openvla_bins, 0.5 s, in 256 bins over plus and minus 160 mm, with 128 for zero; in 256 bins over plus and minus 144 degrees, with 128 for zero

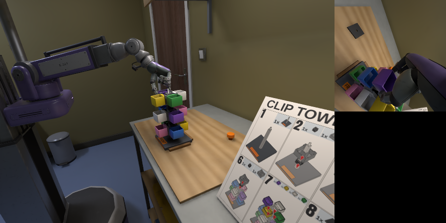R -16 -85 730, 15 97 -19, 90 -6 44, 24, tips 16 15 122, 15 77 123, 7 32 70, -8 28 64, -17 31 56. Base. Camera 395, -10 -94 -34

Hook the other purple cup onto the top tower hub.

129 130 129 128 128 128 25 128 128 128 128 128 128 128 128 128 128 128 128 128 128 128 128 128 128
